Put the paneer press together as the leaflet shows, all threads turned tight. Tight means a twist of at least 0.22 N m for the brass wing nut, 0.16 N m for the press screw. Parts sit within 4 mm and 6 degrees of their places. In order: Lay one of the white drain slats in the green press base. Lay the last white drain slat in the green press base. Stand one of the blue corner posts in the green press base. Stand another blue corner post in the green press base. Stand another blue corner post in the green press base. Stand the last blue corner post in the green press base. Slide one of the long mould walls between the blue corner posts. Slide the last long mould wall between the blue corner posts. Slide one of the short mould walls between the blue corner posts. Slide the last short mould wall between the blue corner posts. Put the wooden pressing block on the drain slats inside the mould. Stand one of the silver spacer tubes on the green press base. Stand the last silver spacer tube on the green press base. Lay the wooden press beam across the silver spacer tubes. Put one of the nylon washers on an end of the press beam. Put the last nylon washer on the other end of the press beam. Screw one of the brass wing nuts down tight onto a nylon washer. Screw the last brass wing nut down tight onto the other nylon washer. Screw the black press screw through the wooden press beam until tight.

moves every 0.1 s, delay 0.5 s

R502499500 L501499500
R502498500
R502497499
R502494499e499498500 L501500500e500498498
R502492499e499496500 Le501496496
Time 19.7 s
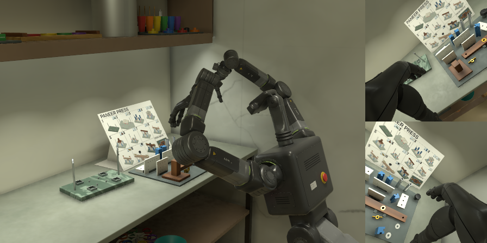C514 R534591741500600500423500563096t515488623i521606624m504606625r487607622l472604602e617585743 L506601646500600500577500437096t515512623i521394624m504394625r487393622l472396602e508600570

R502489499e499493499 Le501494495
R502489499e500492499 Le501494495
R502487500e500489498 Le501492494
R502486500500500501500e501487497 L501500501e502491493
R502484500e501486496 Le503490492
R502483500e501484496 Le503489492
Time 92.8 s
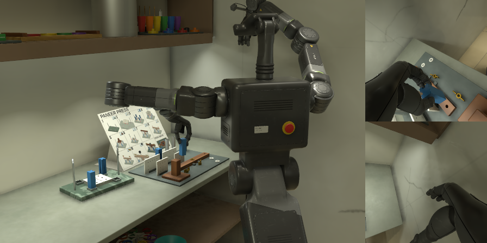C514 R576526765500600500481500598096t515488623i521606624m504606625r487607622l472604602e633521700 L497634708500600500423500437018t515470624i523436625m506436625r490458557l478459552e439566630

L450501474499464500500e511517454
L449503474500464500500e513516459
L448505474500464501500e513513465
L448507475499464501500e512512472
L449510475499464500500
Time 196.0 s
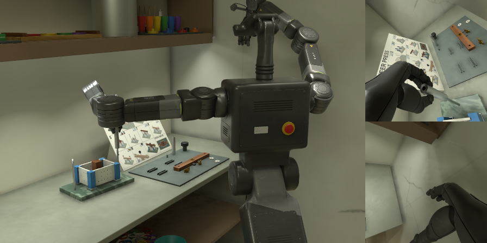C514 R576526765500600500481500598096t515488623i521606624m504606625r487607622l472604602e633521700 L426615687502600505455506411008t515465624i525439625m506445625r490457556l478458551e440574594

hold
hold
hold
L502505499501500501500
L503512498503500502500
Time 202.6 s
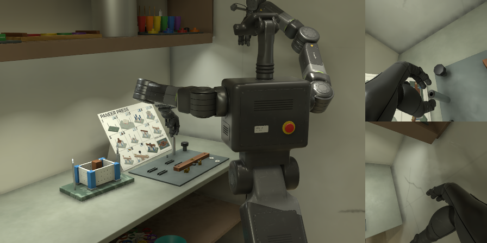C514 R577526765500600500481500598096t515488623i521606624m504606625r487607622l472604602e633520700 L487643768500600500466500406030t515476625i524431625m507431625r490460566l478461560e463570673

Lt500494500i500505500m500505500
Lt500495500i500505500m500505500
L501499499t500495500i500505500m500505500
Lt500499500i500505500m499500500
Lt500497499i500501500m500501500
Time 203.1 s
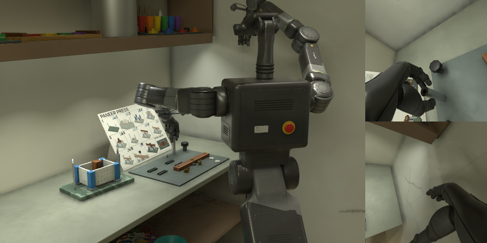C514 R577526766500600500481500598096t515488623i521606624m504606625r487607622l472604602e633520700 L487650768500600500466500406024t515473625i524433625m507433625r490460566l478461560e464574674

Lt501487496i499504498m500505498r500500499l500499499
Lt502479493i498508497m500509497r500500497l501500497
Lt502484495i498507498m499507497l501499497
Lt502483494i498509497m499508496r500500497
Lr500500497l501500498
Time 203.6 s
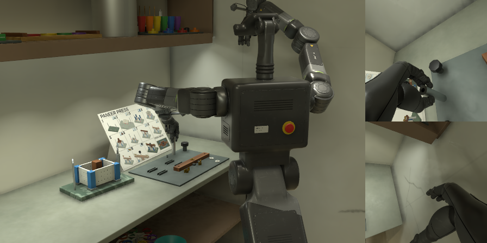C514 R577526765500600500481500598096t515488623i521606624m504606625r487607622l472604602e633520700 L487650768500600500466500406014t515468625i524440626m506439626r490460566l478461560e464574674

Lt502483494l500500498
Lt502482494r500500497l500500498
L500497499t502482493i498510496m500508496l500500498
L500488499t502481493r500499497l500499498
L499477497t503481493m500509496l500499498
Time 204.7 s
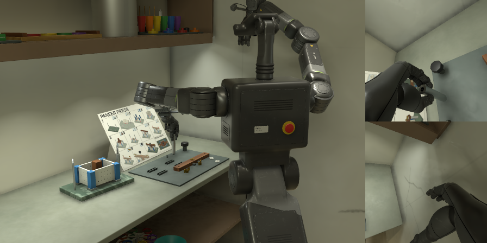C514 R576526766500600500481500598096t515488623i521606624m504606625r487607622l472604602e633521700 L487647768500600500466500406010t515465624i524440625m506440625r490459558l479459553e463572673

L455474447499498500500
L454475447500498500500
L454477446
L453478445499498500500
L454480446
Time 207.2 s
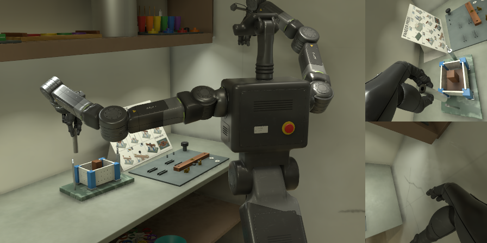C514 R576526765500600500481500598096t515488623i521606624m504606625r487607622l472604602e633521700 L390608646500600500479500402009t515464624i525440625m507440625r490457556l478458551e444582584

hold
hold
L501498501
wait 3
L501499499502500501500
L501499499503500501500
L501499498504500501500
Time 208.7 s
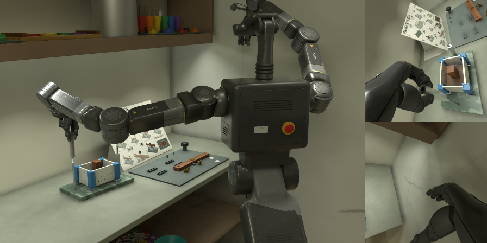C514 R577526765500600500481500598096t515488623i521606624m504606625r487607622l472604602e633521700 L389611644499600504479503402009t516464624i525440625m507440625r490457556l478458551e444583583

hold
L501500500
L501501500
L501503500
L502504500
L502505500
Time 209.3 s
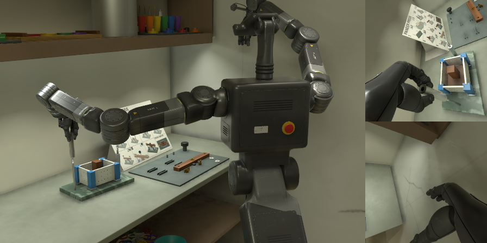C514 R577526765500600500481500598096t515488623i521606624m504606625r487607622l472604602e633521700 L388611643499600505479505402009t516464624i525440625m507440625r490457556l478458551e445583582

L502505500
L501505500
L501505500
L501505500
L501505500
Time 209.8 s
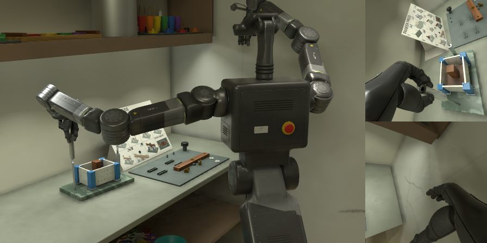C514 R577526765500600500481500598096t515488623i521606624m504606625r487607622l472604602e633521700 L388612643499600505479505402009t516464624i525440625m507440625r490457556l478458551e445584582

L501505500
L501505500i496514495m499511495
L501504500
L502502501
hold
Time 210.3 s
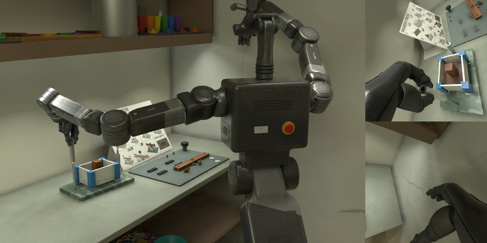C514 R577526765500600500481500598096t515488623i521606624m504606625r487607622l472604602e633521700 L388616643499600505479504402009t516464624i525440625m507440625r490457556l478458551e445584581

hold
L501499500
hold
L501502500
L501507499501500500500
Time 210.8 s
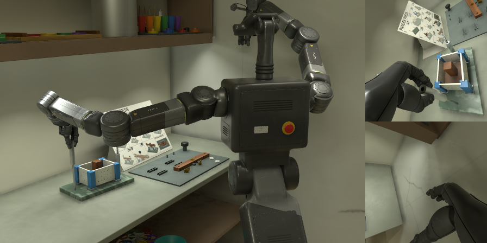C514 R577526765500600500481500598096t515488623i521606624m504606625r487607622l472604602e633521700 L388618643499600505479504402009t516465624i523439626m506440625r490457556l478458551e446585581

L501513498t502479491i498515494m500510495
L501518498501500500500
L501521500
L501523500
L501523500
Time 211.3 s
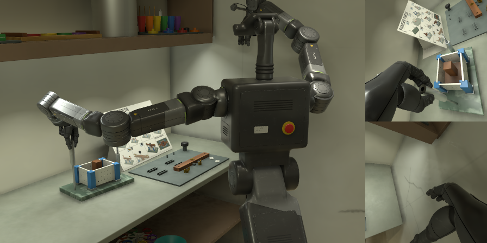C514 R577526765500600500481500598096t515488623i521606624m504606625r487607622l472604602e633521700 L388619643499600505479504402009t516465624i523439626m506441625r490457556l478458551e446585581

L502523500e502509501
L502523500
L501523500
L501522500
L501521500
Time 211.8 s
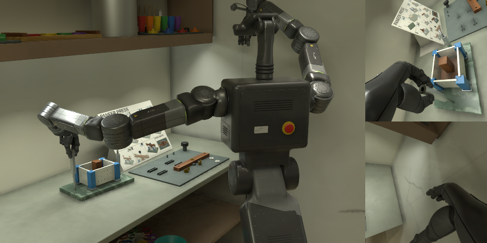C514 R577526765500600500481500598096t515488623i521606624m504606625r487607622l472604602e633521700 L388629643499600506479506402009t516465624i525440625m506441625r490457556l478458551e447587580

L501518500
L501513500t501479492
L501507500
hold
hold
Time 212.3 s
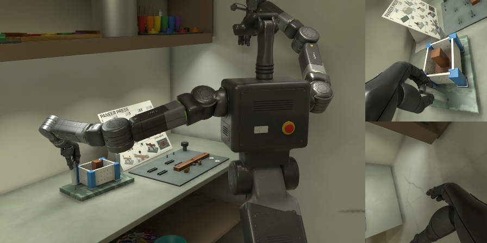C514 R576526765500600500481500598096t515488623i521606624m504606625r487607622l472604602e633521700 L388641643499600506479506402009t516465624i525440625m506441625r490457556l478458551e447591580

hold
Lt501488496i498508497m500506497
Lt500499500i500501500m500501500
Lt500501500i500499500m500499500
Lt500501500i500499500m500498500
L502498500t500502500i500498500m500498500
Lt500502500i500498500m500498500
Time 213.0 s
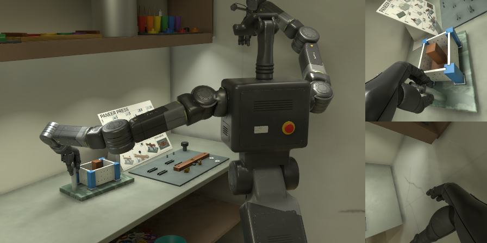C514 R577526765500600500481500598096t515488623i521606624m504606625r487607622l472604602e633521700 L388647643499600506479506402009t515465624i525440625m506441625r490457556l478458551e447592581

Lt500507500i500493500m500493500r500501502l500501501
L501497500i499494500r500502506l501502505
L501489500i499496500m500496500r500501504l500501503
L501478500r501503504l501502503
L502463501r500502504l501502503
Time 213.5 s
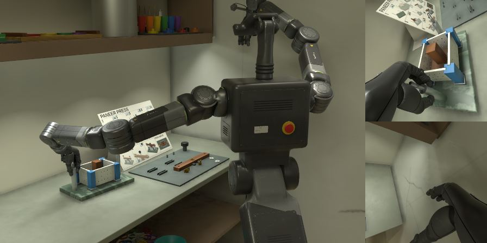C514 R577526765500600500481500598096t515488623i521606624m504606625r487607622l472604602e633521700 L388647643499600506479506402014t515467624i525438626m506438625r490457556l478458551e447592581

L505453503500499500500t500502500i500499500m500499500
L522458514500495500500t500507500i500494500m500494500r500500502
L541471527499490500500m500494500r500499502l500500501e511506480
L556486536499486500500e513509478
L561494540499484500500l500499501e510506484
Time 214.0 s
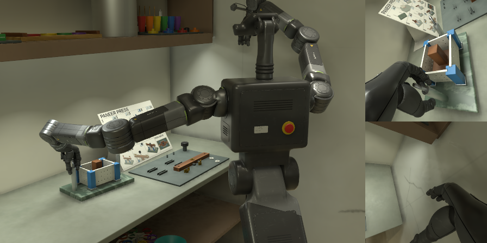C514 R576526765500600500481500598096t515488623i521606624m504606625r487607622l472604602e633521700 L388643643499600506479506402027t515474624i524431626m506431625r490459561l478460555e448591580

L564500542500483499500e507501488
L563503542500484499500l500499501e501495496
L563506542500484499500e495491504
L563507542500484499500e489488515
L564508542500483499500e484487526
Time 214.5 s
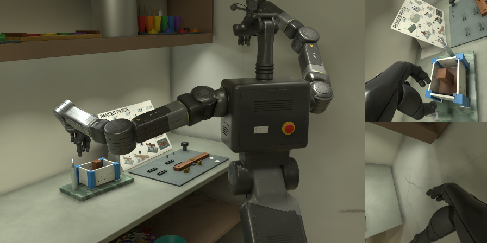C514 R577526765500600500481500598096t515488623i521606624m504606625r487607622l472604602e633521700 L400627652497600505490505401040t515480624i524426626m506426625r490460565l479462558e451591573

L562508541500483499500
L561509541500483499500
L561511541500483499500
L562512541500483499500
Re499501500 L562514541500484499500e493464600
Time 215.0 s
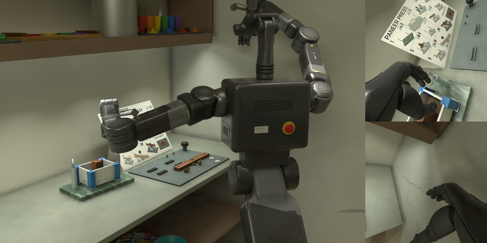C514 R577526765500600500481500598096t515488623i521606624m504606625r487607622l472604602e633521700 L430629674497600503518503402041t515481624i524425626m506425625r490460566l478461559e450588573

L562515542500484499500
L564517541500484498500
L563516541501483499500
L561518539501484499500e544503593
L561521539500484499500e550509583
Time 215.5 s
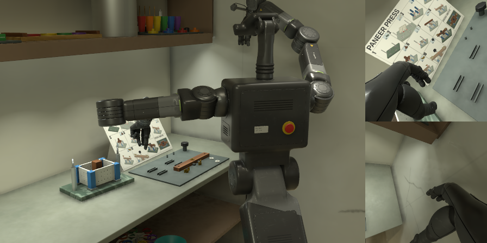C514 R576526765500600500481500598096t515488623i521606624m504606625r487607622l472604602e633521700 L459635695497600501544502410041t515481624i524425626m506425625r490460566l478461559e438572601

L559523537500485499500e555515571
L552525532500487499500e555520557
L544526527501489499500
L531525519501492500500
L518522511500495500500
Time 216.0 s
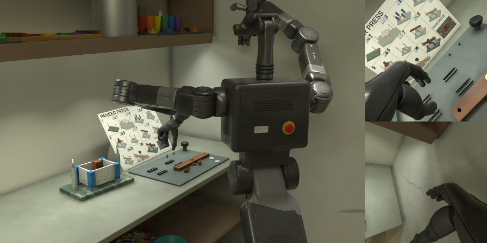C514 R576526766500600500481500598096t515488623i521606624m504606625r487607622l472604602e633521700 L487644716499600500566501425041t515481624i524425626m506425625r490460566l478461559e447567652

L508514504
L502506501
hold
hold
hold
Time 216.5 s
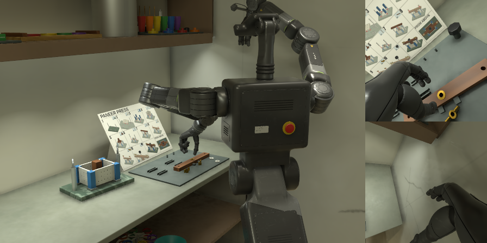C514 R577526766500600500481500598096t515488623i521606624m504606625r487607622l472604602e633521700 L510656733500600500581500441041t515481624i524425626m506425625r490460566l478461559e469576679

hold
hold
L500499498
hold
hold
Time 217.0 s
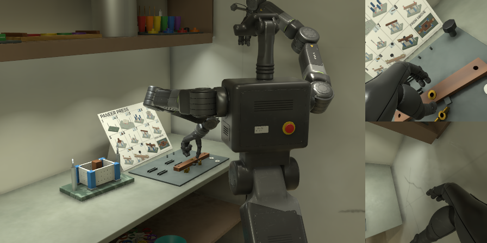C514 R577526765500600500481500598096t515488623i521606624m504606625r487607622l472604602e633521700 L511660734500600500582500442041t515481624i524425626m506425625r490460566l478461559e472579680

hold
L499506499
L499512499
L500516498
L501514499t500497500i500504500m500503500
L501509499t500491500i500509500m500508500
L500504499t500494500i500506500m500506500e502500501
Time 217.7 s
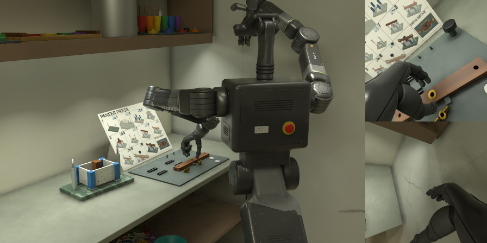C514 R577526765500600500481500598096t515488623i521606624m504606625r487607622l472604602e633521700 L511660734500600500582500442041t515481624i524425626m506425625r490460566l478461559e472579680

Lt500491498i499504499m500503499r500500499l501500499
Lt502480494i498509497m500507497r500500497l501500497
Lt503468488i498515495m499513494
Li498516495m499514494r500500497l501500497
Lt503469489i498518495m499516494r500500497
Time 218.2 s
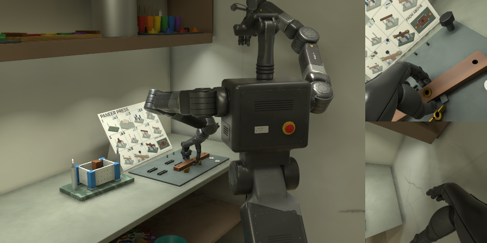C514 R577526766500600500481500598096t515488623i521606624m504606625r487607622l472604602e633521700 L511667734500600499582500442034t515478624i524430626m506429625r490460566l478461559e473583680

L501494499l501499498
L500485499t503469488r500500497l500500498
L494475495l500500498
L482468489r500499497l500500498
L468464481501501500500e464474476
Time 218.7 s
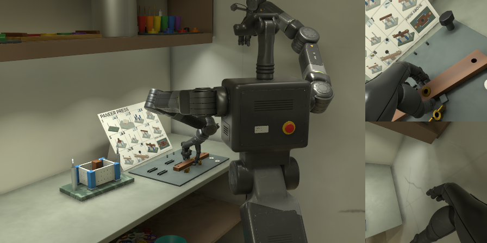C514 R577526766500600500481500598096t515488623i521606624m504606625r487607622l472604602e633521700 L511667734500600500582500442028t515474624i524431625m506431625r490460562l479461556e473582681

L456465474e456475465
L449467468500502500500r500499499l500499499e453477455
L445470466499502500500e452479446
L444472466499502500500e456482440
L444474465499502500500r499499499l500499499
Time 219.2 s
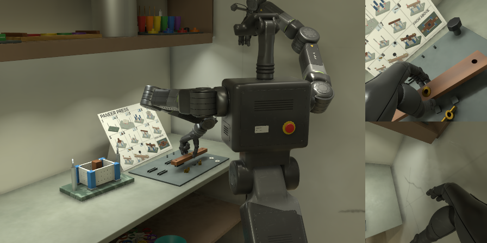C514 R577526766500600500481500598096t515488623i521606624m504606625r487607622l472604602e633521700 L507658731500600500582500442028t515474624i524431625m506431625r490459558l479460553e469578678

L445474466
L445477465500502500500
L444478466
L443479465500502500500
L442480465
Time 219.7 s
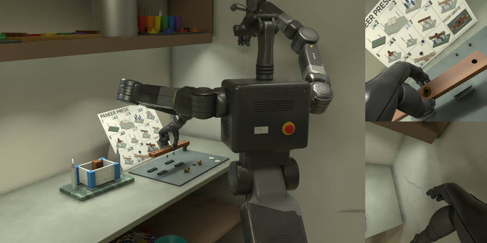C514 R576526765500600500481500598096t515488623i521606624m504606625r487607622l472604602e633521700 L482643715500600500580500440028t515474624i524431625m506431625r490458557l478459552e448567654

L442481464500502501500
L443482465500502501500
L442483464500502501500e513519441
L442486464500502500500e516521450
L442488464500502500500
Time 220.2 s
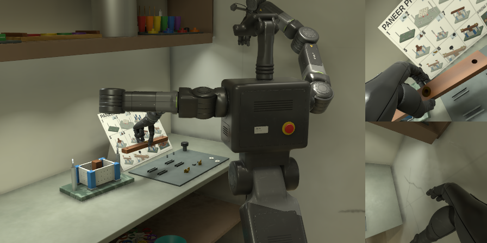C514 R576526765500600500481500598096t515488623i521606624m504606625r487607622l472604602e633521700 L455633697501600500578499437028t515474624i524431625m506431625r490458556l478458551e437569616

L446492467
L453498471499502501500
L464503478
L476508485e505506491
L488508492
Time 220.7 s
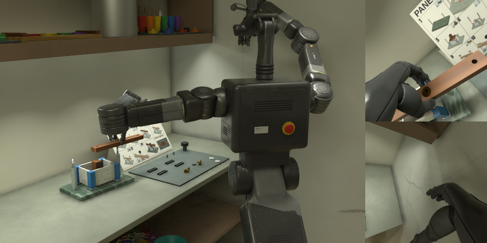C514 R577526765500600500481500598096t515488623i521606624m504606625r487607622l472604602e633521700 L427625678501600500576500435028t515474624i524431625m506431625r490458556l478458551e443578584

L496505497
L500500500
hold
hold
hold
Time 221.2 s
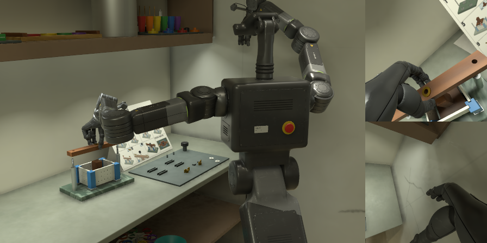C514 R577526765500600500481500598096t515488623i521606624m504606625r487607622l472604602e633521700 L409627665500600500574500433028t515474624i524431625m506431625r490458556l478458551e449581574

hold
L502499501
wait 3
L501498500501500500500
L501498499502500499500
hold
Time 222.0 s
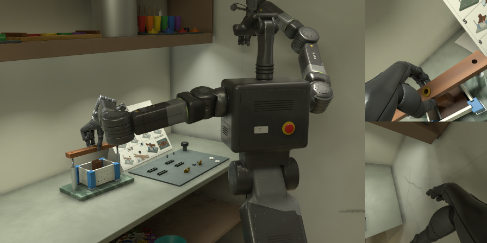C514 R577526765500600500481500598096t515488623i521606624m504606625r487607622l472604602e633521700 L408628665500600500574500433028t515474624i524431625m506431625r490458556l478458551e449582573

hold
hold
hold
L500499500
L500500500499500500500
L500502500
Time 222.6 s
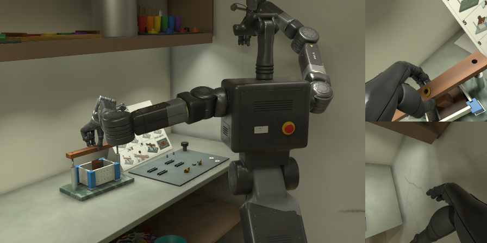C514 R577526765500600500481500598096t515488623i521606624m504606625r487607622l472604602e633521700 L408628665501600501574500433028t515474624i524431625m506431625r490458556l478458551e449583573

L501504500
L501505500
L502505500
L501505500
L501505500
L501505500
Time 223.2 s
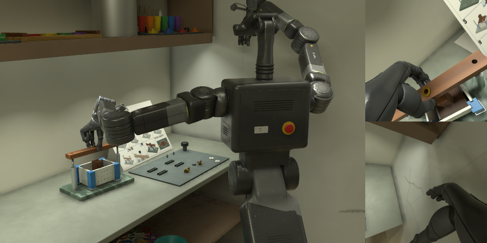C514 R577526765500600500481500598096t515488623i521606624m504606625r487607622l472604602e633521700 L408629665501600501574500433028t515474624i524431625m506431625r490458556l478458551e449582573

L501504501
L501504500
L501502500
hold
hold
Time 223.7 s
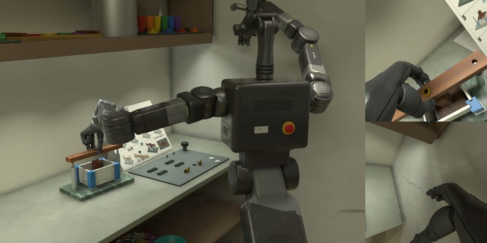C514 R577526765500600500481500598096t515488623i521606624m504606625r487607622l472604602e633521700 L408632665501600500574500433028t515474624i524431625m506431625r490458556l478458551e449582573

hold
hold
L502498500
L502499500
L502501500
L501503500
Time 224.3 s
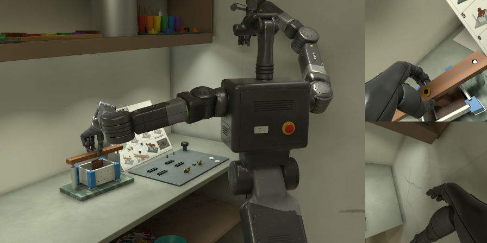C514 R577526765500600500481500598096t515488623i521606624m504606625r487607622l472604602e633521700 L408634665501600501574500433028t515474624i524431625m506431625r490458556l478458551e449582573

L501504500
L501504500
L501504500
L501505500
L501505500
L501505500
L501503500
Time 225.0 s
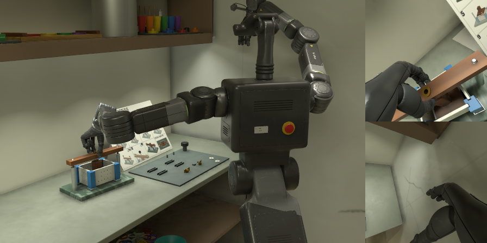C514 R577526765500600500481500598096t515488623i521606624m504606625r487607622l472604602e633521700 L408635665501600501574500433028t515474624i524431625m506431625r490458556l478458551e449582573

hold
hold
Lt502473491i498515496m500512496
L501499500t501488497i499506498m500505498
Lt500501500i500499500m499500500
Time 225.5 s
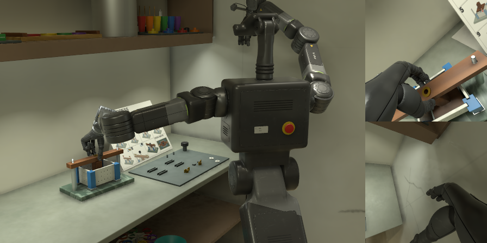C514 R577526765500600500481500598096t515488623i521606624m504606625r487607622l472604602e633521700 L408638665501600501574500433028t515474624i524431625m506431625r490458556l478458551e449582573

Lt500501500m500499500
Lt500501500i500498500m500499500
Lt500501500i500498500m500498500
Lt500504500i500496500m500496500
L501496500t500507500i500495500m500494500r500502503l500501501
L501491500t500505500m500496500r500502506l501502505
L501486500t500502500m500499500r500501505l500501504e501503499
L502485500l500501503
L502486500r500500502l501502503
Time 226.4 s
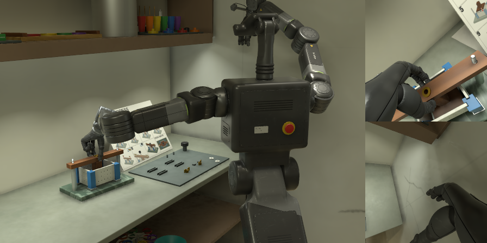C514 R577526765500600500481500598096t515488623i521606624m504606625r487607622l472604602e633521700 L408639665501600501574500433033t515477624i524429625m506429625r490458556l478458551e449582573

L501492500r500500502l501501503
Lr500500502
Lr500500502l500500502
Lr500500502
Ll500500501
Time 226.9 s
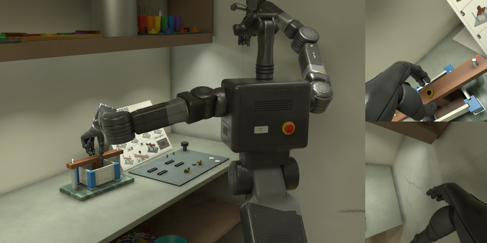C514 R577526765500600500481500598096t515488623i521606624m504606625r487607622l472604602e633521700 L408635665501600501574500433044t514483624i524424625m506424625r490459562l478460555e449582573

Lt501502501i500497501m500502499
Lt501510502i498488502m499515491
Lt500520501i495479501m499527474
Lt500524498i493479498m500525462
Lt500519497i494484496m501515466
Lm501505477
